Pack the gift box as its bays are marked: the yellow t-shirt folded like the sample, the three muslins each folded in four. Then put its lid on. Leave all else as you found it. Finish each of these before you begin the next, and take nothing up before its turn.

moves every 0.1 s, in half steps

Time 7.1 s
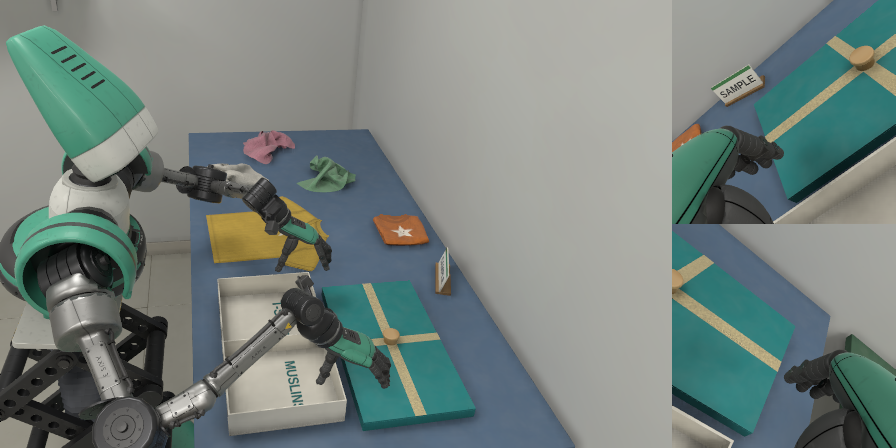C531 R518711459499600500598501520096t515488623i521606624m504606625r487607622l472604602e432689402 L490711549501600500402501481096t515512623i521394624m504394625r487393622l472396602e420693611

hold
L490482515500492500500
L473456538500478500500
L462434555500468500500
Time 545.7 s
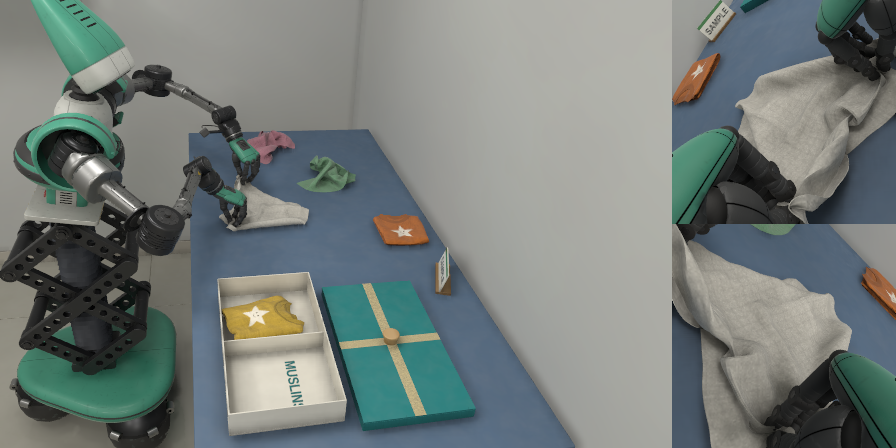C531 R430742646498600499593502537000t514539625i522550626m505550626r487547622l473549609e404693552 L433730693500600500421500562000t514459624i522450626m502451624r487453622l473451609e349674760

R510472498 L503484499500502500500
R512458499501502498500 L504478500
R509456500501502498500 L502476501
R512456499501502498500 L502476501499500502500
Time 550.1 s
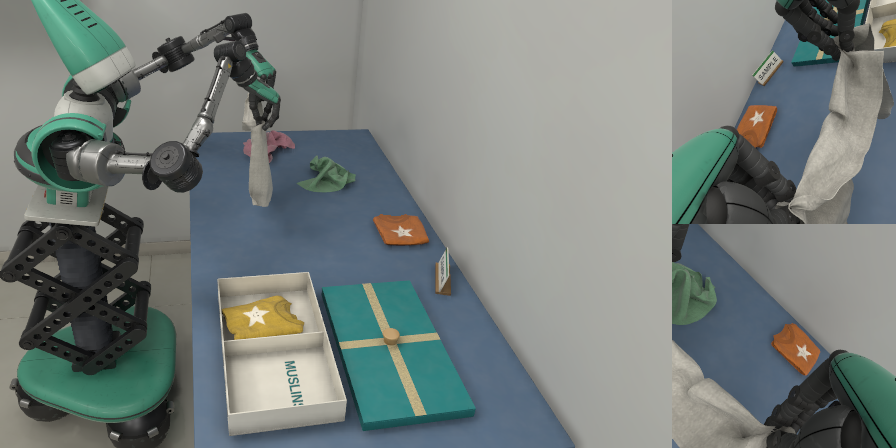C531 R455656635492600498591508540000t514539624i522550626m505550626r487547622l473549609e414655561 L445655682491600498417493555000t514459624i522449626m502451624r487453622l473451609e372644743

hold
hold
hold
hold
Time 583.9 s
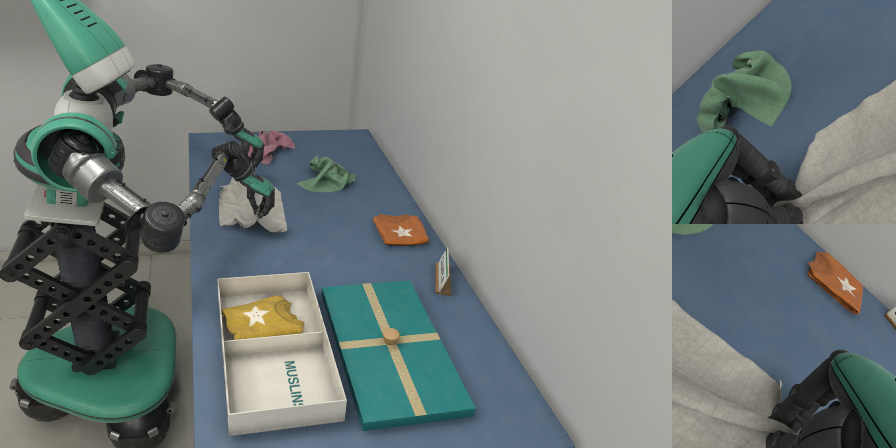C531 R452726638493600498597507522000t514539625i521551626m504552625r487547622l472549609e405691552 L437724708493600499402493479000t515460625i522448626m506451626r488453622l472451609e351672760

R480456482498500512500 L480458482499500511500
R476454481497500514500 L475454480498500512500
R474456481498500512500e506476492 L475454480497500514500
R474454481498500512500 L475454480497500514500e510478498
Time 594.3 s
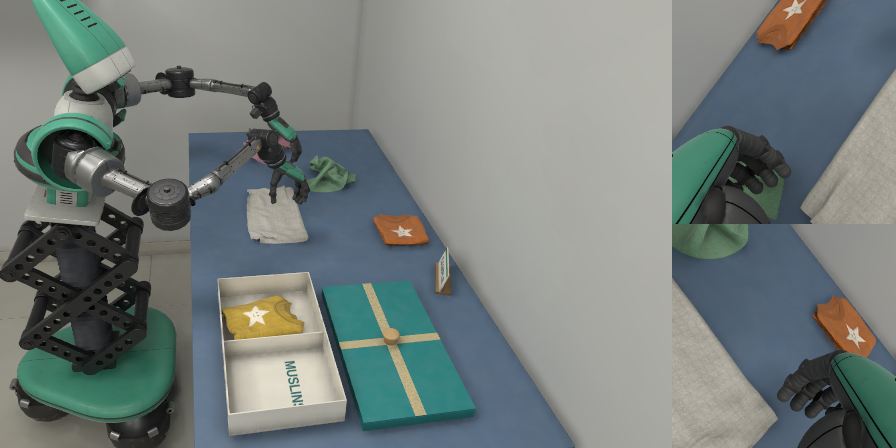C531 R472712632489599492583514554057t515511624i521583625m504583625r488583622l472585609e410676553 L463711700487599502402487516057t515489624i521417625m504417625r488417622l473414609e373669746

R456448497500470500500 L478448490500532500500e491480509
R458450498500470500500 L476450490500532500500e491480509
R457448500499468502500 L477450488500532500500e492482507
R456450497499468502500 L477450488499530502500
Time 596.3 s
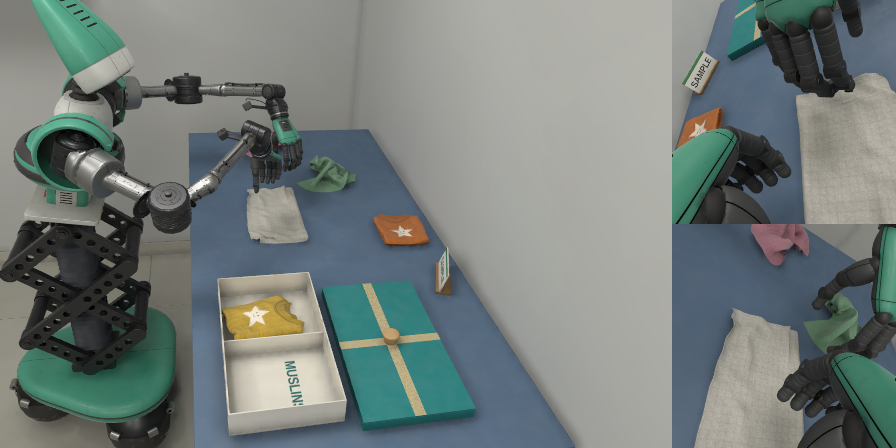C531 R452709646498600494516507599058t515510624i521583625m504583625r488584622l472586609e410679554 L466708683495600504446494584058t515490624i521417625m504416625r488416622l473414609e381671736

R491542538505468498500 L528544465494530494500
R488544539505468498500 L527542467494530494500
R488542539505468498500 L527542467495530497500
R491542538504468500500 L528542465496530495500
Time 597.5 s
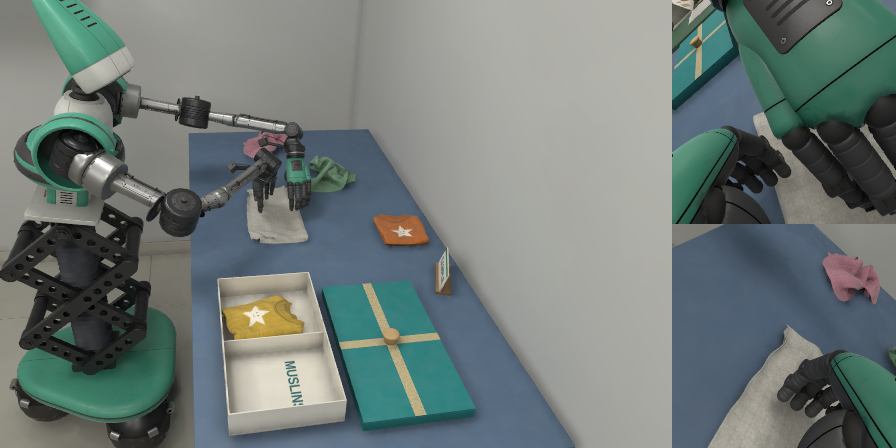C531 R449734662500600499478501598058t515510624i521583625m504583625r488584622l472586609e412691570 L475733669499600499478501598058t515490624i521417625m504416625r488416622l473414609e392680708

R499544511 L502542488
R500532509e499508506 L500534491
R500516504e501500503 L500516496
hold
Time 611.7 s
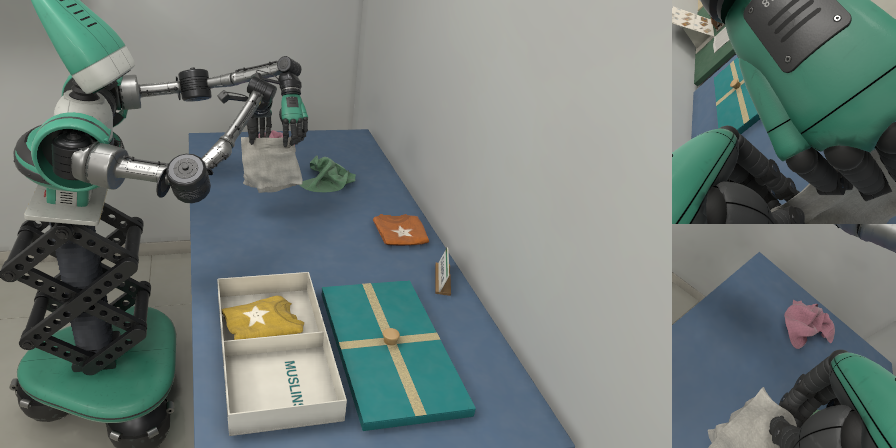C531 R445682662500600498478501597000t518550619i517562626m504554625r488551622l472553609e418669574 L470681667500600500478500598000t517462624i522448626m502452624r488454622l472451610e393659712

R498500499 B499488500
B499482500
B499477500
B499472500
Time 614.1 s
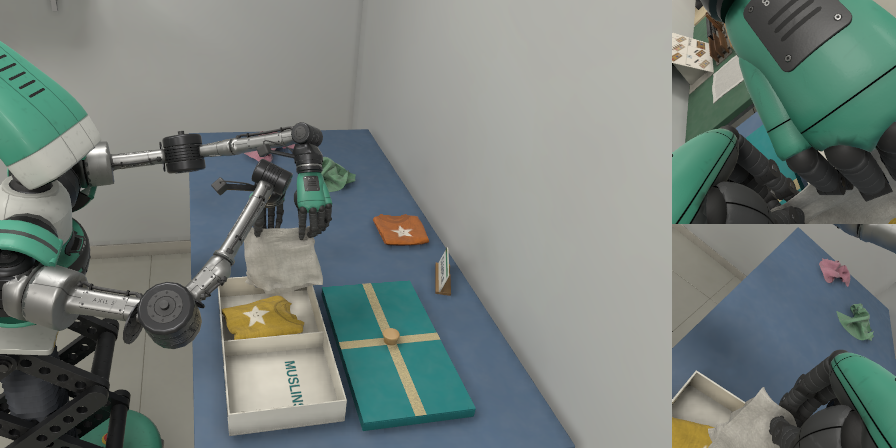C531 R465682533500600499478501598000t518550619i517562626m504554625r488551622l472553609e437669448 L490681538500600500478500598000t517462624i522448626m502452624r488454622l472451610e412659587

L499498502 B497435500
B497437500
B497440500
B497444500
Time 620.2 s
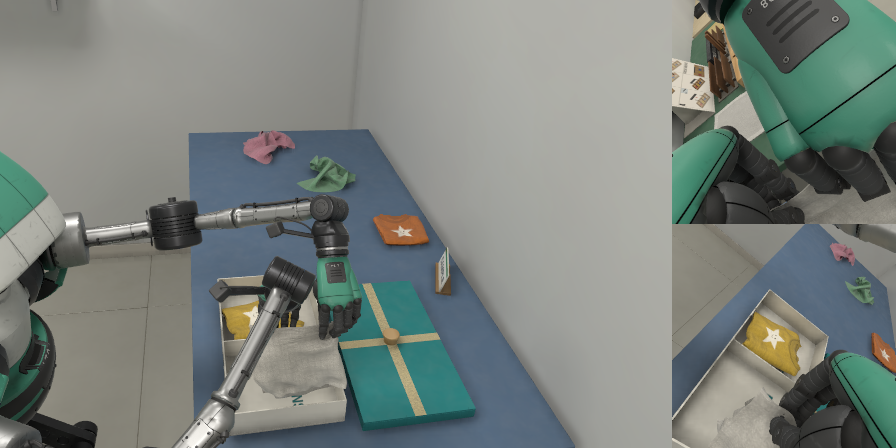C531 R479682454500600499478501598000t518550619i517562626m504554625r488551622l472552609e451669366 L504681459500600500478500598000t517462624i522448626m502452624r488454622l472451610e427659504

hold
hold
hold
hold
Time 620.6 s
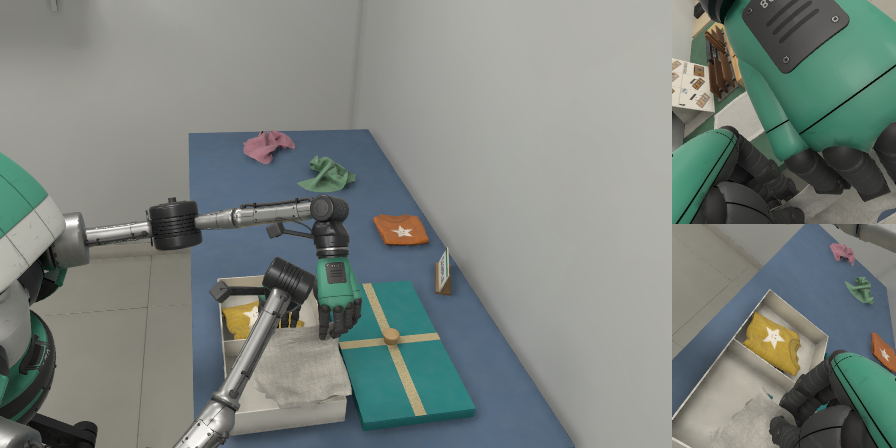C531 R479682454500600499478501598000t518550619i517562626m504554625r488551622l472552609e451669365 L504681458500600500478500598000t517462624i522448626m502452624r488454622l472451610e427659504

hold
hold
hold
hold
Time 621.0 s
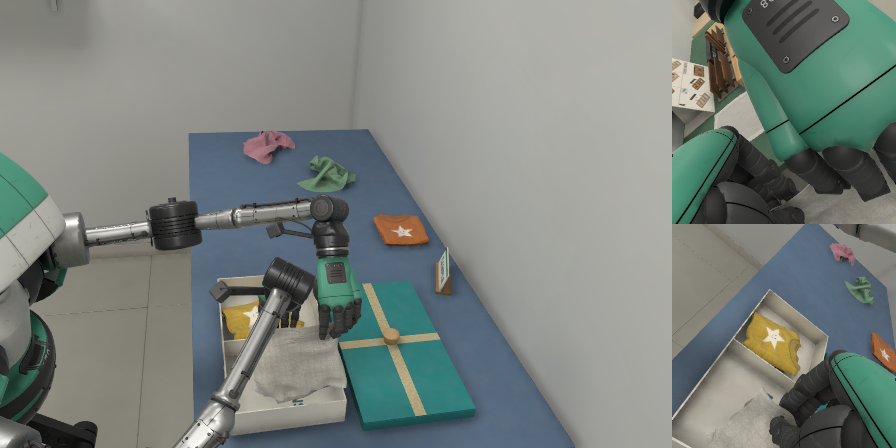C531 R479682454500600499478501598000t518550619i517562626m504554625r488551622l472552609e451669365 L504681458500600500478500598000t517462624i522448626m502452624r488454622l472451610e427659504

hold
hold
hold
hold
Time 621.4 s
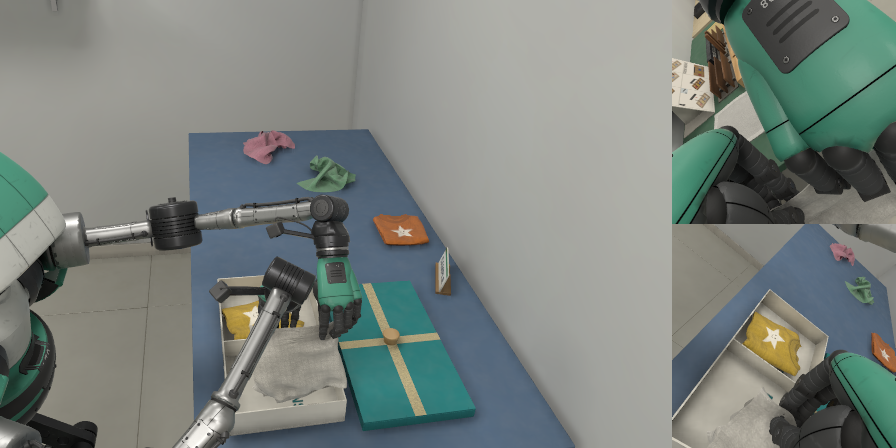C531 R479682454500600499478501598000t518550619i517562626m504554625r488551622l472552609e451669365 L504681458500600500478500598000t517462624i522448626m502452624r488454622l472451610e427659504

hold
hold
hold
hold
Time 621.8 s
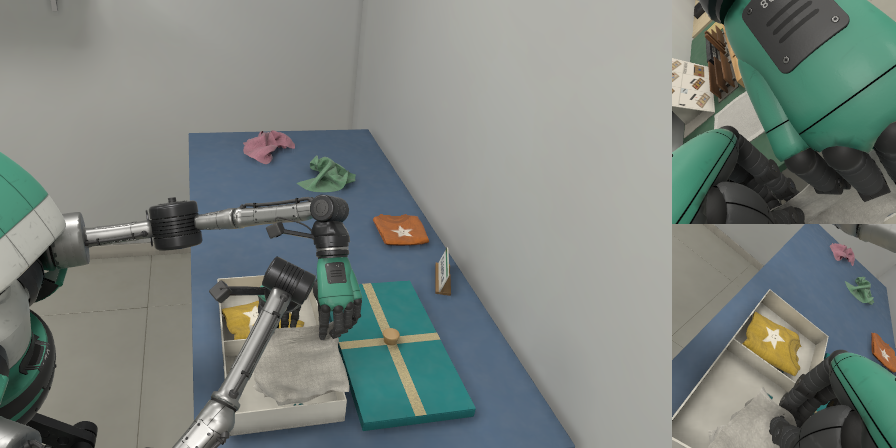C531 R479682454500600499478501598000t518550619i517562626m504554625r488551622l472552609e451669365 L504681458500600500478500598000t517462624i522448626m502452624r488454622l472451610e427659504

hold
hold
hold
hold
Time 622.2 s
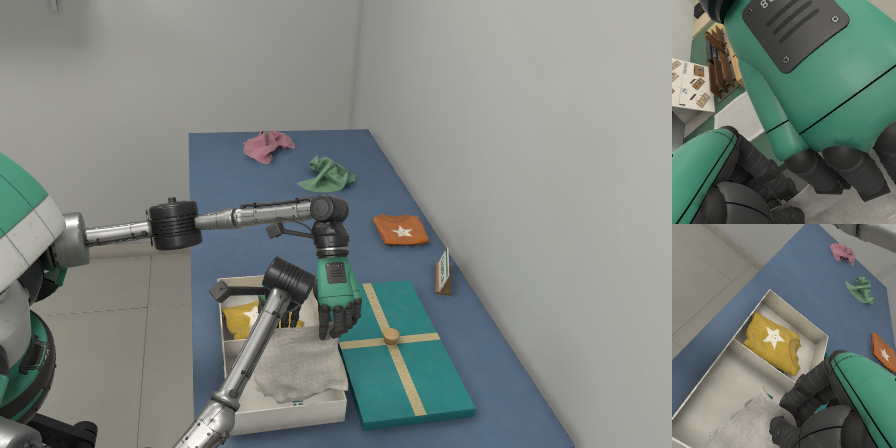C531 R479682454500600499478501598000t518550619i517562626m504554625r488551622l472552609e451669365 L504681458500600500478500598000t517462624i522448626m502452624r488454622l472451610e427659504

hold
hold
hold
hold
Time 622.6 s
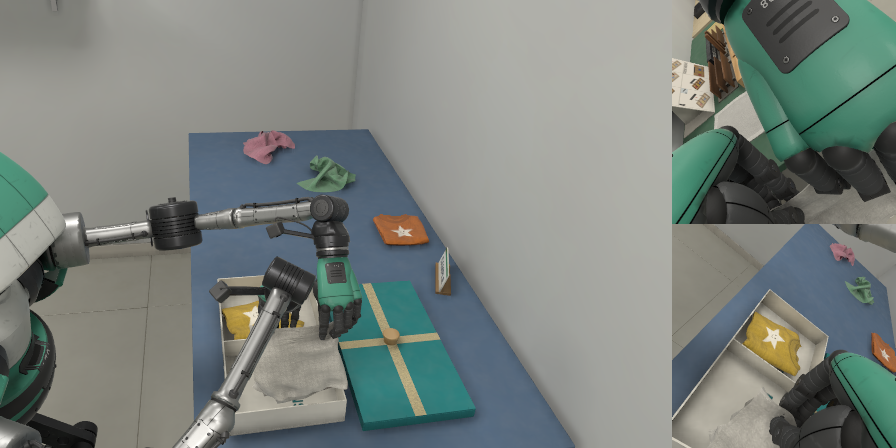C531 R479682454500600499478501598000t518550619i517562626m504554625r488551622l472552609e451669365 L504681458500600500478500598000t517462624i522448626m502452624r488454622l472451610e427659504

hold
hold
hold
hold
hold
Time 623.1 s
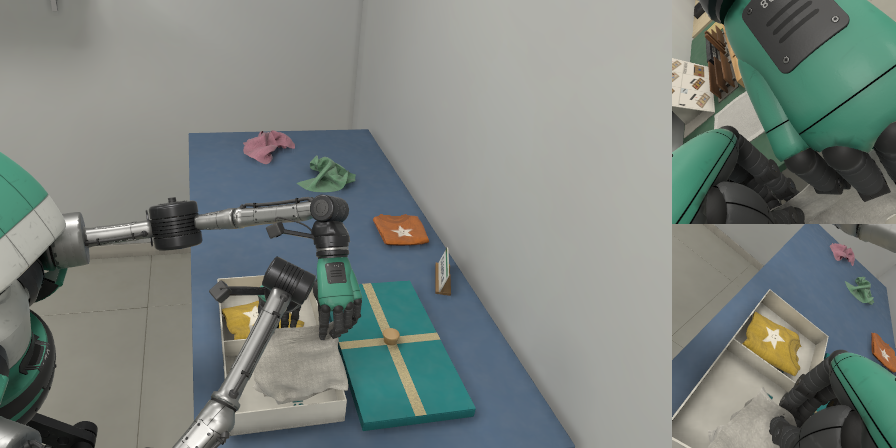C531 R479682454500600499478501598000t518550619i517562626m504554625r488551622l472552609e451669365 L504681458500600500478500598000t517462624i522448626m502452624r488454622l472451610e427659504

hold
hold
R496500478 L496500478
R492502455 L492502455
R489504440503500499500 L491504441
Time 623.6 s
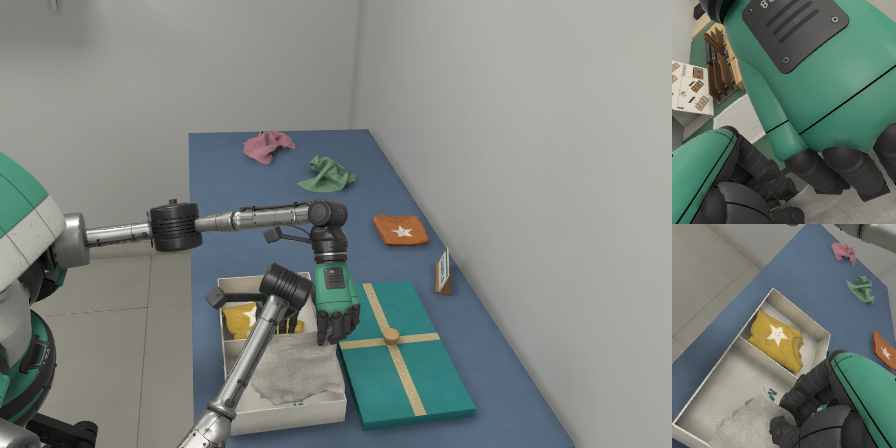C531 R478682448500600499478501598000t518550619i517562626m504554625r488551622l472552609e451670362 L503681453500600500478500598000t517462624i522448626m502452624r488454622l472451610e427659503

R489504440 L491504441500498500500
R497512446 L497512446
R505522453 L505522453
R508528455 L510528456
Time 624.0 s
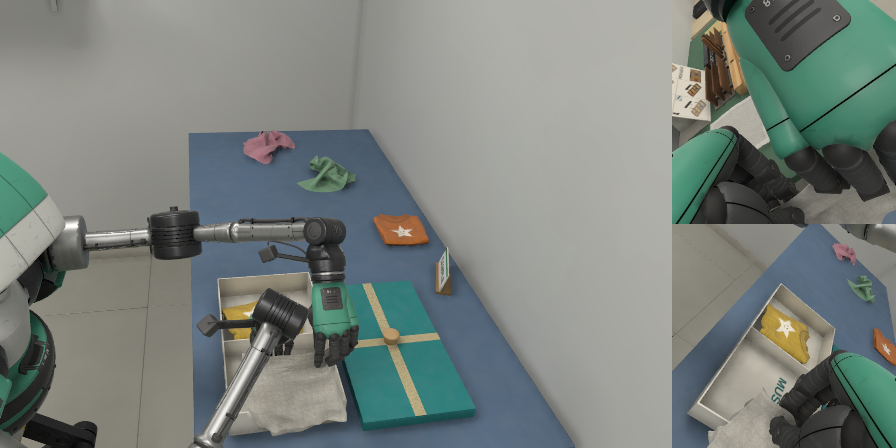C531 R477686438500600500478500597000t518550619i517562626m504554625r488551622l472552609e448674352 L503684442500600500478500597000t517462624i522448626m502452624r488454622l472451610e428661499

R509530457 L511530458
R504532475 L506534476
R499536497 L499538497
R496540512 L498538512
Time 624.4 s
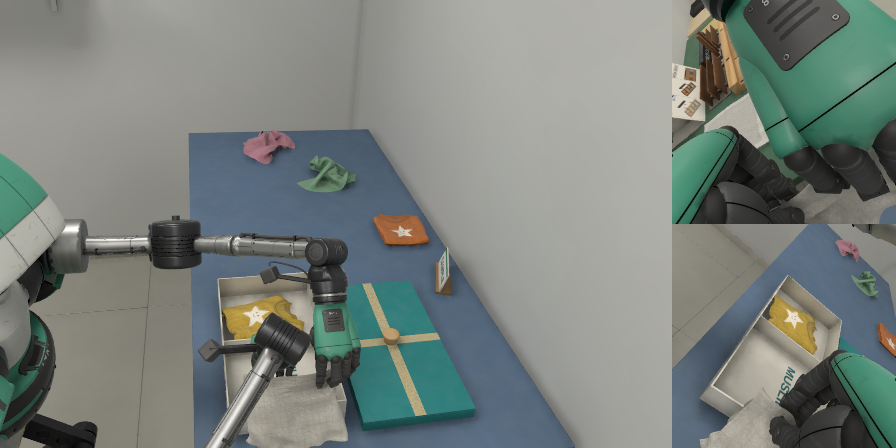C531 R478692433500600500478500597000t518550619i517562626m504554625r488551622l472552609e445677347 L504691438500600500478500597000t517462624i522448626m502452624r488454622l472451610e429664495

R497540519e497510501 L497538519
R495534527496500500500 L495532527496500498500
R490526536492500498500 L492526536493500496500
R488522544490500497500 L490522544490500497500e484526555
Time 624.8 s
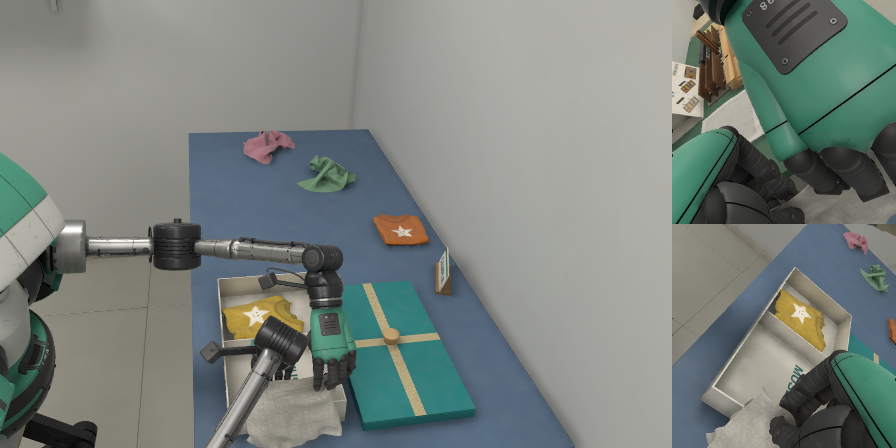C531 R478698438500600497478503597000t518550619i517562626m504554625r488551622l472552609e446679350 L503697443501600498478502597000t517462624i522448626m502452624r488454622l472451610e427670502

R489520546490500497500 L491522547489500499500
R491522547490500497500 L492522545489500499500
R490522544492500498500 L490522544490500497500
R488522544490500497500 L490522544490500497500
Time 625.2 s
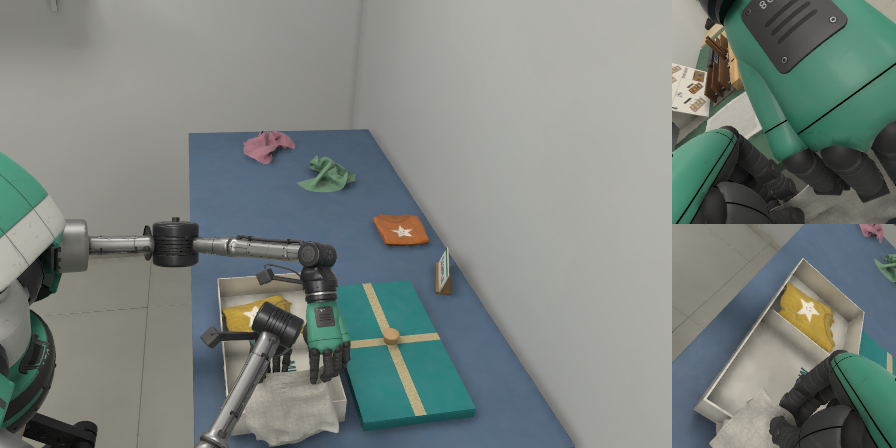C531 R476704447502600490477510597000t518550619i517562626m504554625r488551622l472552609e448679357 L501703452503599490478510597000t517462624i522448626m502452624r488454622l472451610e424675511

R490522544490500497500 L490522544489500499500
R489526546490500497500 L490526544491500500500
R489530546492500498500 L490530544492500498500
R489532546492500498500 L490530544494500499500
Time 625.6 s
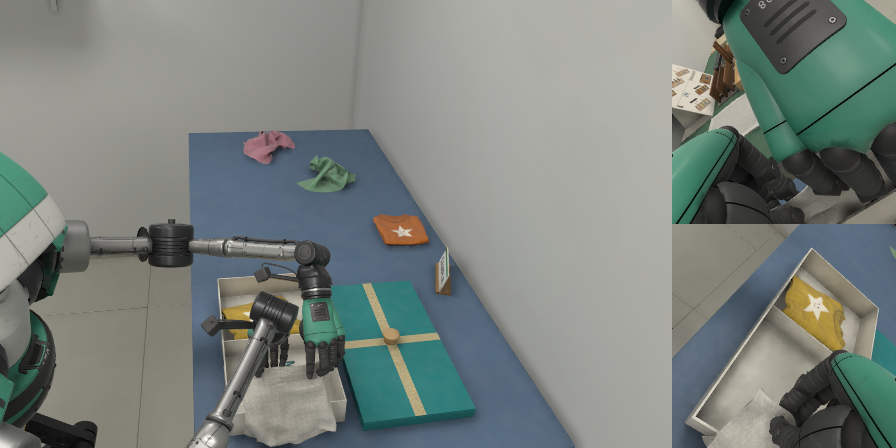C531 R474709456503599484477516596000t518550619i517562626m504554625r488551622l472552609e450679366 L499708461504599484478517596000t517462624i522448626m502452624r488454622l472451610e419681518

R490532544494500499500 L490530544494500499500
R490532544495502497500 L490530544492500498500
R488532544493502496500 L490534544492500498500
R489532546492500498500i502473489 L490532544492500498500e478516524
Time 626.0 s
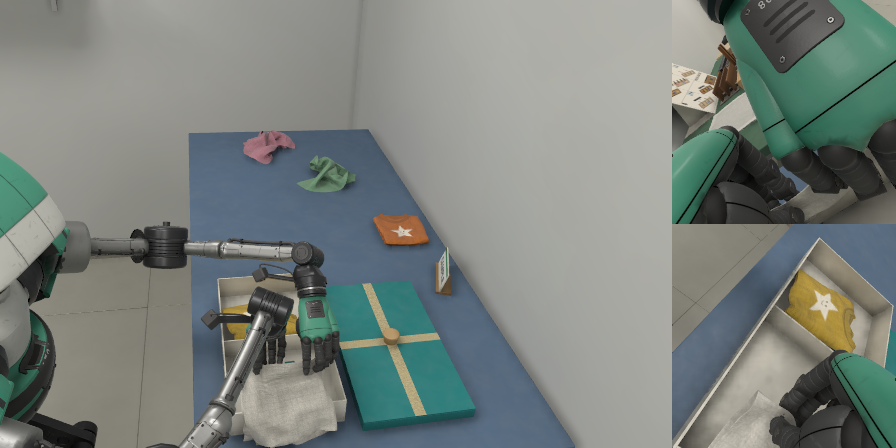C531 R472716464504598479478522595000t518550619i518562626m504554625r488551622l472552609e450680374 L498715469505598479478522595000t517462624i522448626m502452624r488454622l472451610e415686524

R489532546494500499500 L490532544494500499500e479512523
R489532546496500498500 L492532545496500500500e481512519
R489532546t501526484e497502539 L490532544
R489532546 L490532544
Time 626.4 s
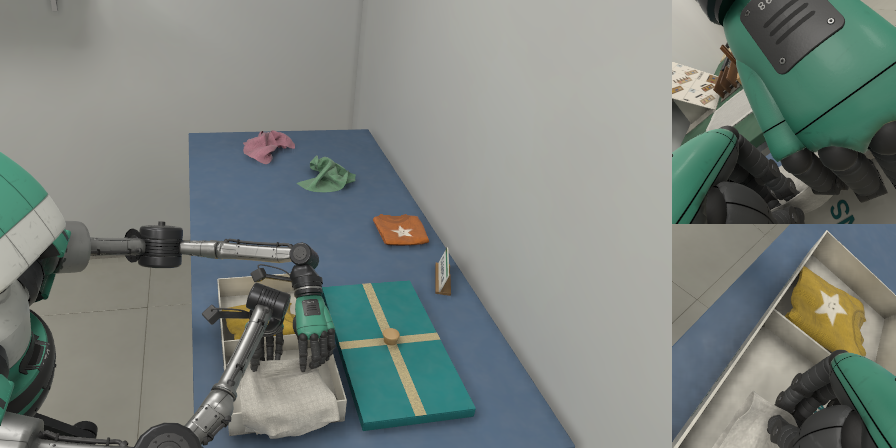C531 R470722473505597477478524595000t520550620i521562627m504553625r488551622l472552609e450681383 L496721478505597476478524594000t517462624i522448626m502452624r488454622l472451610e411688528

R489532546 L490532544
R487534545m500490495r500499499 L490532544
R488530544i498472488 L492530541
R493518530m501490495 L495518527
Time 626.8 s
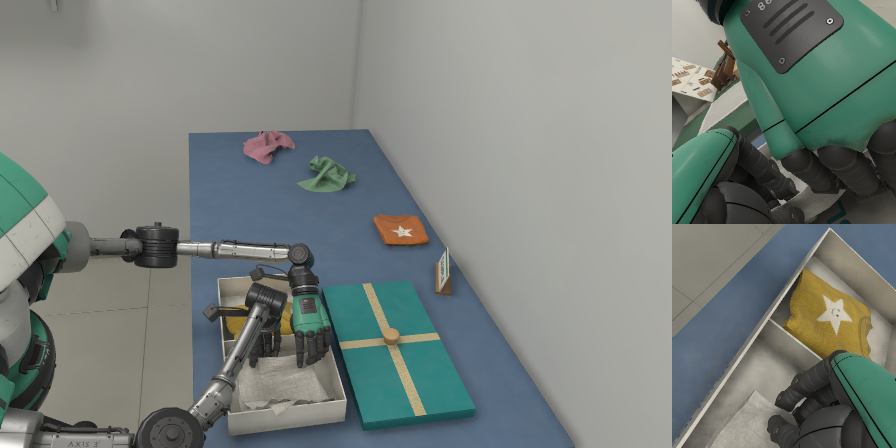C531 R468729482505597476478524595000t520550620i522562627m503551624r488551622l472552609e448683391 L494728487505597476478524594000t517462624i522448626m502452624r488454622l472451610e408691530

Rr500499500l500499500 L499508511
R499500502t500526484r500498500
hold
hold
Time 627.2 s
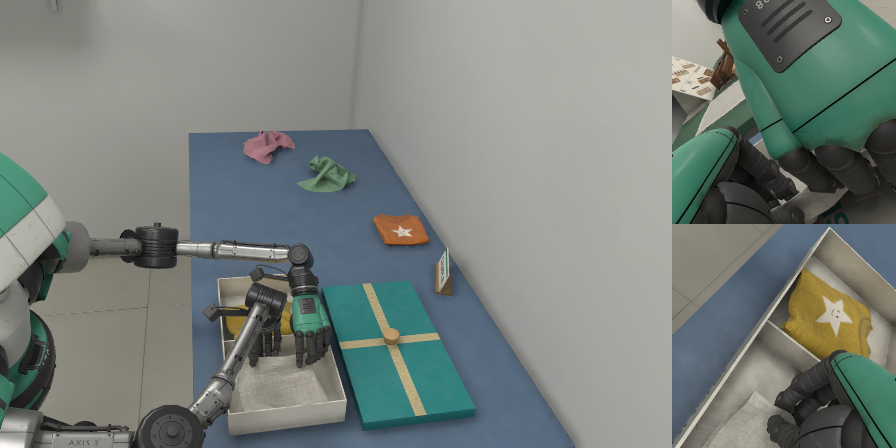C531 R468729482505597477478524595000t521550620i522562627m504552625r487550622l472551609e448683393 L494728487505597476478524595000t517462624i522448626m502452624r488454622l472451610e407691530

hold
R496506507 L499504506503500499500
R493512512502500501500 L499510511
R492516516 L497514514504500500500
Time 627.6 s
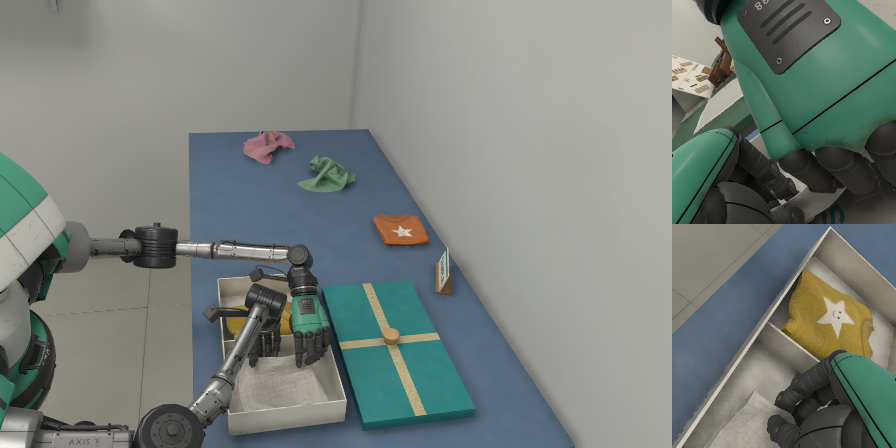C531 R468731484505597477478523595000t521550620i522562627m504552625r487550622l472551609e447684393 L493730489505597477478523595000t517462624i522448626m502452624r488454622l472451610e407691531

R492516519502502501500 L499512515
R492516519503502499500 L499514515504500500500
R493516517504500500500 L499514515
R493516517506500501500 L498516517504500500500
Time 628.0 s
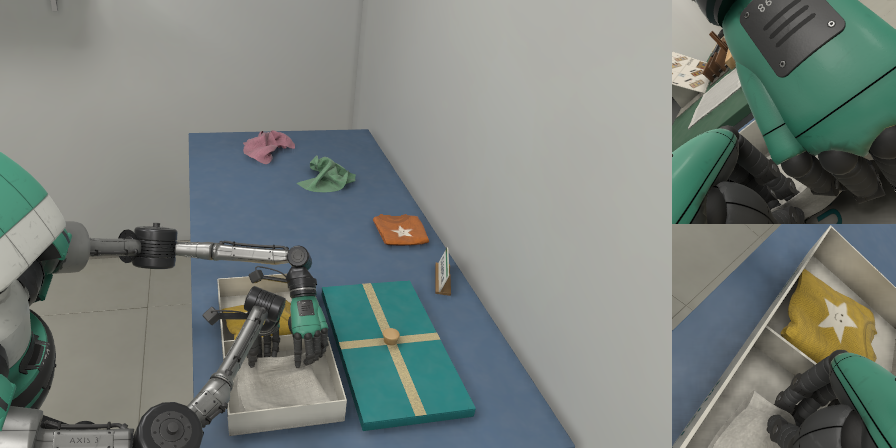C531 R467734487504598480478521595000t521550620i522562627m504552625r487550622l472551609e446685396 L493733492504598480478521595000t517462624i522448626m502452624r488454622l472451610e406692531

R493518517506500501500 L498516517506500501500
R493518517506500501500 L498516517509500500500
R493516517506500501500 L499514515509500500500
R496510512506500501500 L500510509
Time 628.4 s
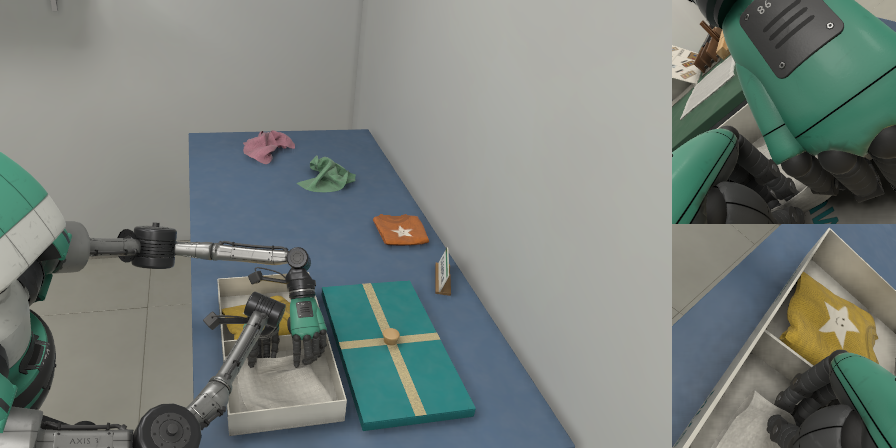C531 R466738491503599484478517596000t521550620i522562627m504552625r487550622l472551609e445688397 L492736496504599485478516596000t517462624i522448626m502452624r488454622l472451610e406692531

hold
hold
hold
Rt499523486i498474489m500493495r500501500l500501500 Lt504463480i497523489m503507496r500497500l500499500
Rt497505497i499487495m500502499r500508500l499508501 Lt501481492i499508496m502498499r499493501l499493500
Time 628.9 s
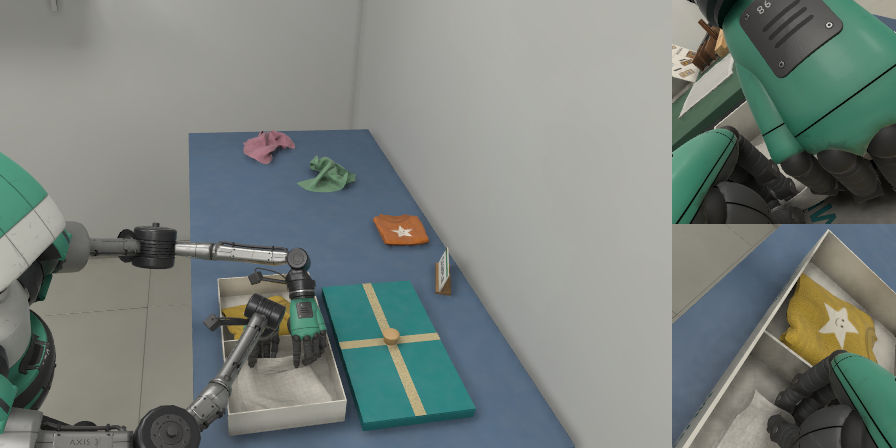C531 R466738491503599485478515596000t520550620i521562627m504552624r487550622l472551609e445689397 L492737496504599485478516596000t517462624i522448626m503451625r488453622l472451610e406692531

Rt495484503i500501498m500513500r500513500l500515501 Lt499504499i499489500m500487500r499484500l499483500
R497498501t495476504i501506498m500514501r500517500l500516500 Lt498513500i499486500m500483501r500482500l500482500
Rt495473504i500508499m500515501r500511499 Lt498517501i499482500m500483501l501489500
Rt498485502i500507500m500507501r500506499l501506499 Lt499512501i500491499m501491501r501492500l501493499
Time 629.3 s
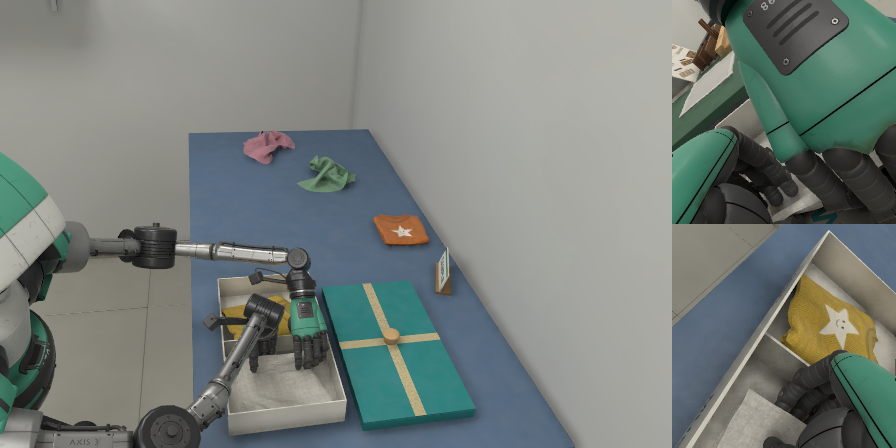C531 R466738491503599485478516596015t516534623i521564625m504564625r487565622l472566610e445689397 L492737496504599485478516596015t516467624i521437626m503437625r487437622l471434610e406692531

Rt500495501i500502501 Lt500504500i500497499
Rt500501500r500501500 Li500502500
Ri500499500 Lt500499500i500501500m500501500
Rt500501500
hold
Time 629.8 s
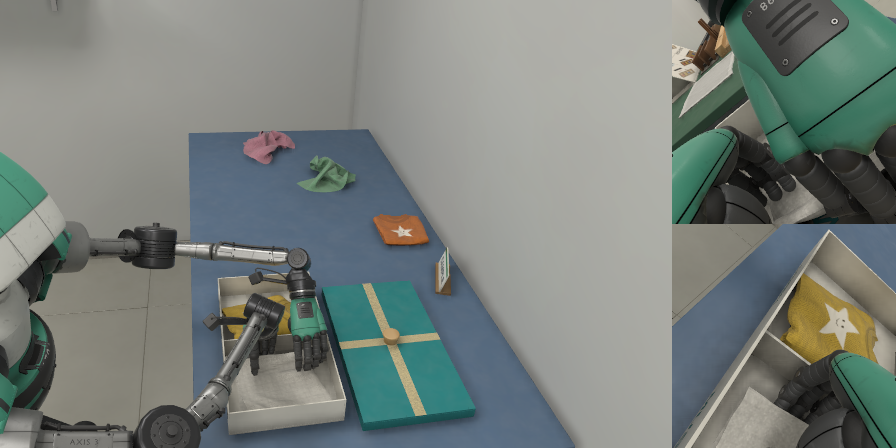C531 R466738491503599485478516596027t515525624i521568625m504568625r487568621l473570609e445689397 L492737496504599485478516596027t515474624i521432625m504432626r488432622l472430609e406692531

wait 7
R500476500 L499478502
R500454500 L498456504501500503500
R500438500504500500500 L499438502505500503500
R498438499508500502500e512478486 L500438500510500503500e509466509
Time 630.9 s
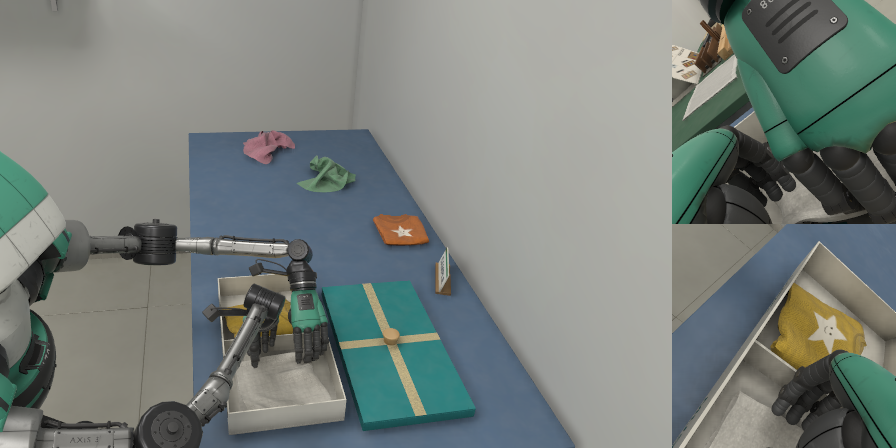C531 R466732491503599485478515596027t515525624i521568625m504568625r487568621l473570609e446686397 L492731496503599485478515596027t515474624i521432625m504432626r488432622l472430609e406689532

R501436498512500502500 L501436498510500503500
R501440498512500504500 L501438498510500503500
R501444498510500503500 L501442498510500503500
R499446497508500502500 L499446497508500502500
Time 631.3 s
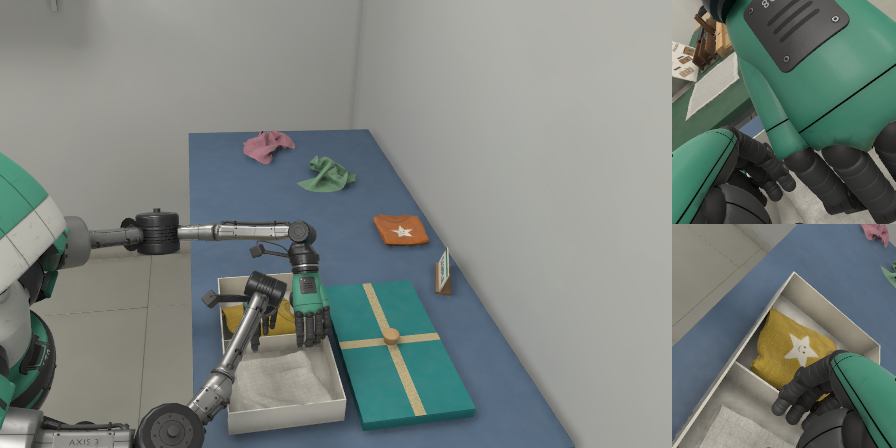C531 R466719491501600493478507597027t515525624i521568625m504568625r487568621l473570609e448683393 L492718496501600493478507597027t515474624i521432625m504432626r488432622l472430609e408683533

R499448497506500501500 L499450497508500502500
R498450499506500501500 L501450498506500501500
R500452500506500501500 L501450498506500501500
R500454500506500501500 L500452500506500501500
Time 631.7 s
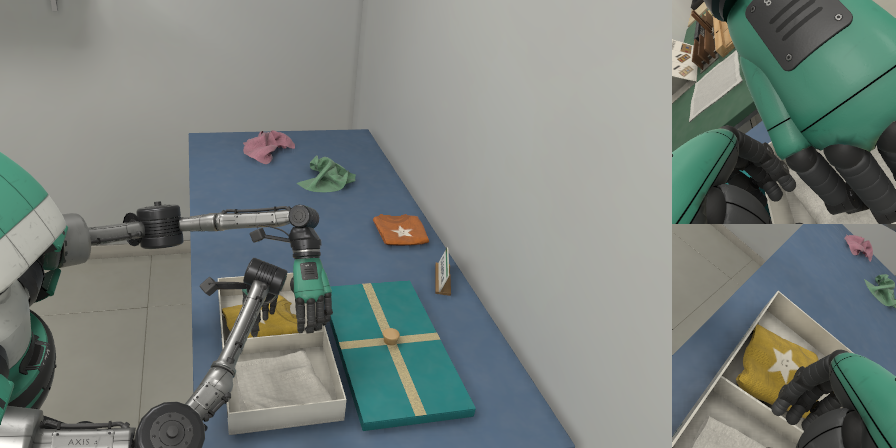C531 R466709491501600498478502597027t515525624i521568625m504568625r487568621l473570609e449680392 L492707496500600498478502597027t515474624i521432625m504432626r488432622l472430609e410678533

R501468498 L498470499
L500488500
L500498500
hold
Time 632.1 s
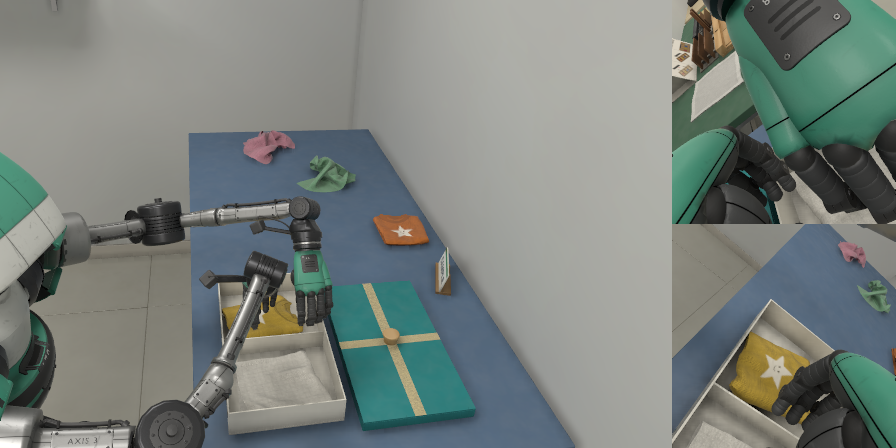C531 R466704491500600500478500597027t515525624i521568625m504568625r487568621l473570609e449679392 L492704496500600500478500597027t515474624i521432625m504432626r488432622l472430609e411676532

hold
R503492486500514500500t500494500i500506500m500506500r500506500l500506500 L495490509500486500500t500506500i500494500m500494500r500494500l501494500
R507482470500528500500t500489500i500512500m500511500r500512500l500512500e509492457 L491482518500474500500t500511500i500489500m500489500r500489500l501491500
R512476461502536501500t500489500i500512500m500511500r500511500 L488476523500466500500t500512500i500489500m500488500r500488500l500489500
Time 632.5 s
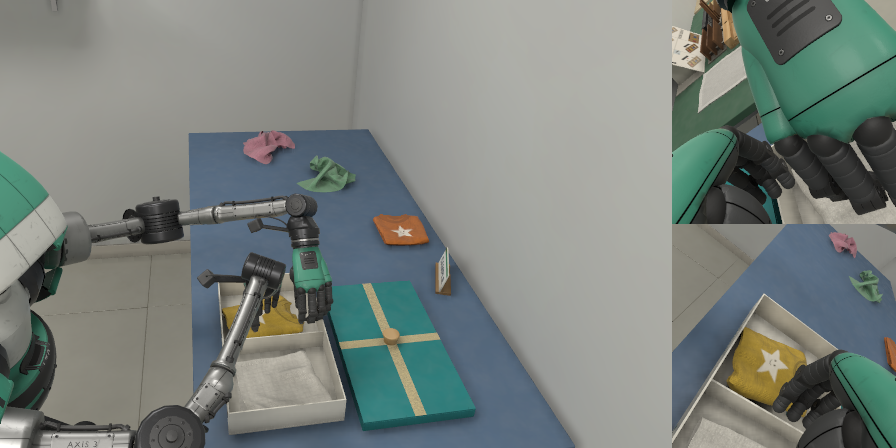C531 R467703488500600499487501599038t515521624i521573625m504574625r487574621l473576609e450678388 L492702498500600500469500595037t515479624i521427625m504427626r488427622l473425609e409676535

R511476463502536501500i500507500r500507500 L486476522500466500500e465490536
R511478463499536502500l500503500 L488478523500466500500l500496500
R511478463499536502500l500501500 L490478524501468498500t500501500
R513476462500534500500 L490476524501468498500
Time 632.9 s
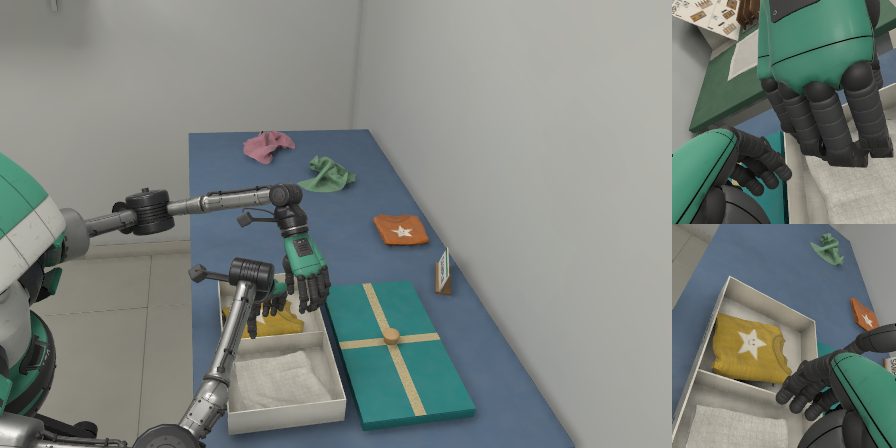C531 R469699481500600500512500599051t515514624i521580625m504580625r487580621l472583609e451677379 L489698502500600500448500585052t515487624i521420625m504419626r488419622l472417609e402674541

R512476461500534500500 L488476523500466500500
R511476463500536500500 L488476523500466500500
R511478463500536500500 L489476521500466500500
R513480464500534500500 L485480519500466500500
